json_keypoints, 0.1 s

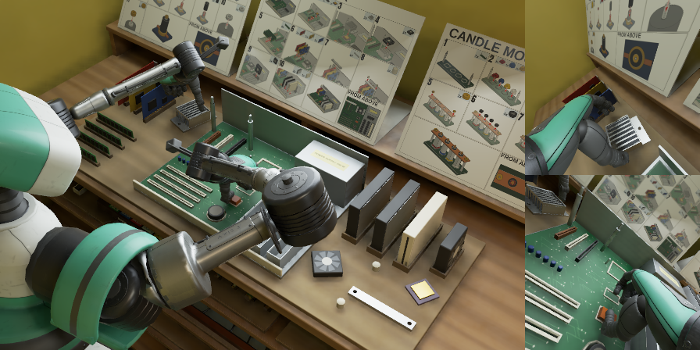R 527 -142 35, 10 -2 -99, 98 -16 10, 17, tips 17 24 107, 17 69 108, 6 44 74, -10 40 66, -22 39 59. L 725 110 83, 19 -9 -98, -42 -91 0, 79, tips 15 0 124, 24 -94 125, 6 -94 125, -10 -40 66, -22 -39 59. Base. Camera -352 -671 1026, 65 35 -68, 47 -88 0
{"right": {"points": [515.0, -140.1, 154.0, 508.6, -139.0, 32.8, 545.3, -145.0, 36.5], "thumb": [17.0, 24.2, 107.1], "index": [17.1, 69.4, 107.6], "middle": [6.2, 43.7, 73.8], "ring": [-9.9, 40.0, 65.9], "little": [-21.5, 38.7, 59.3]}, "left": {"points": [702.3, 121.2, 200.6, 704.5, 65.3, 83.4, 745.7, 155.5, 83.2], "thumb": [14.6, 0.1, 124.0], "index": [23.5, -93.9, 125.2], "middle": [6.3, -94.0, 125.1], "ring": [-9.9, -40.2, 66.2], "little": [-21.5, -39.0, 59.3]}, "base": [0.0, 0.0, 0.000]}

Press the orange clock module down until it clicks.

{"right": {"points": [518.6, -154.1, 182.2, 511.5, -153.4, 60.8, 550.2, -160.0, 64.9], "thumb": [19.1, 21.9, 108.8], "index": [17.1, 69.2, 107.5], "middle": [6.2, 43.8, 73.9], "ring": [-10.1, 40.6, 65.2], "little": [-21.3, 38.7, 59.4]}, "left": {"points": [703.3, 121.2, 199.9, 705.5, 65.4, 82.7, 746.6, 155.5, 82.4], "thumb": [14.6, 0.3, 123.9], "index": [23.4, -93.3, 125.1], "middle": [6.2, -93.8, 125.1], "ring": [-9.9, -40.4, 66.2], "little": [-21.3, -38.9, 59.3]}}
